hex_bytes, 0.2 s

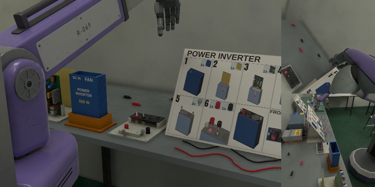R 68 173 1265, 0 100 0, 18 0 98, 93, tips 15 -10 122, 21 103 119, 4 105 123, -13 105 119, -28 101 98. Base. Camera 535, -1 29 96, 100 2 0

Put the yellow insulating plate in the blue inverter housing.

8308007F78007F58000008008008008008008008008008008008008008008008008009D6800
